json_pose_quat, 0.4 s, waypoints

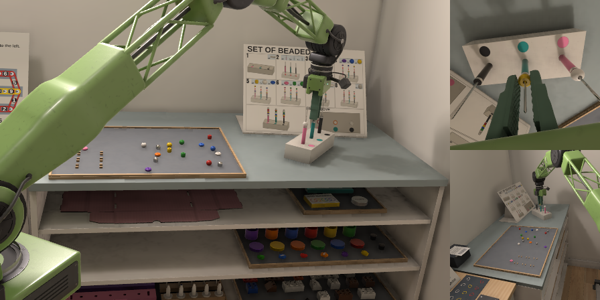R 1015 -333 105, 0 0 -100, -100 -3 0, 16. Base. Camera -543 -702 579, 86 36 -35, 41 -91 8
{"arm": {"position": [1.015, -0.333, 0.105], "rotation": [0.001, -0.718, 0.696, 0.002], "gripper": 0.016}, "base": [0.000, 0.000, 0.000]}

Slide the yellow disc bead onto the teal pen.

{"arm": {"position": [1.015, -0.333, 0.099], "gripper": 0.031}}
